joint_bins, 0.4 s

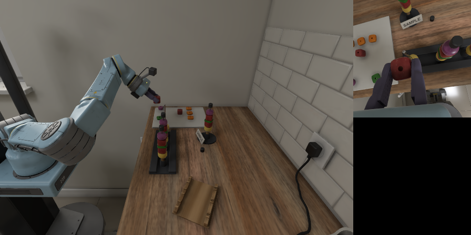R joints 37 76 117 117 110 -123 118, 584 98 206, 74 0 -67, 0 -100 0, 28. Torso joints 499. Camera 668 -561 503, 0 87 -50, 100 0 1

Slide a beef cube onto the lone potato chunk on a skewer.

121 138 128 113 116 128 113 84 128
